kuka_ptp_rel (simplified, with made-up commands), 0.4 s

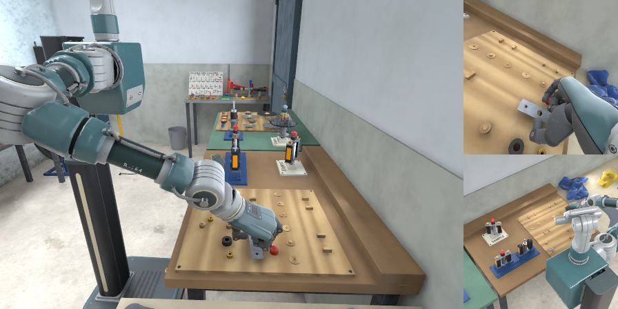R joints 83 79 -111 91 106 -24 -1, 522 -374 23, -2 27 -96, 100 10 0, 19, tips 17 23 107, 17 71 107, 6 43 75, -10 40 66, -21 39 60. Torso joints 727. Base. Camera 498 -869 440, -6 92 -38, 100 7 1

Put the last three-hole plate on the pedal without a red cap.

PTP_REL {A1 -1.37, A2 -0.74, A3 -0.17, A4 -0.77, A5 0.31, A6 1.56, A7 -0.02}
